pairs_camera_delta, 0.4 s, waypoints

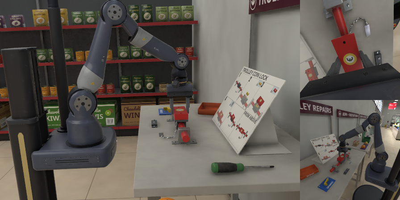R 134 49 1251, 4 97 23, -100 4 0, 57. Base. Camera 432, -4 -97 -23

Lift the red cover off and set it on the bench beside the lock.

position x=-11 y=-34 z=-29 rotation rx=+0.0 ry=-0.6 rz=-0.1 grip=-10 | base forward=+0 left=+0 turn_left=+0.0
